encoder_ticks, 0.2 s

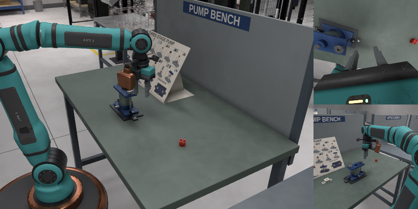R joints 27 -16 112 0 84 129, 447 -192 147, 0 1 -100, 41 -91 -1, 45. Camera -152 -1163 694, 51 72 -47, 82 -57 0
2351,1868,3322,2052,3004,3519,45

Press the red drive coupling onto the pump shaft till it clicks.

2422,1909,3308,2052,2972,3403,45
